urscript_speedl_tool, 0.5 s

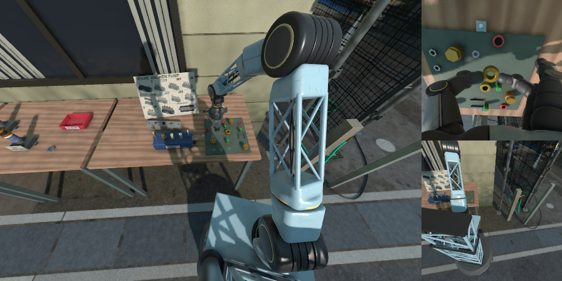R 36 732 641, 0 100 0, -7 0 100, 27, tips 0 -28 158, 30 97 175, 0 22 160, -30 107 171. Base. Camera 1626, 0 82 57, 100 0 0

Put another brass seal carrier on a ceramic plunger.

speedl(in_tool([0.179, -0.049, -0.129, 0.00, 0.00, 0.00]), a=5)
rq_move(234)
set_thumb([0.000, 0.000, 0.000])
set_index([0.000, -0.005, 0.002])
set_middle([0.000, 0.000, 0.000])
set_ring([0.000, 0.000, 0.000])
set_base([0.000, 0.000, 0.000])
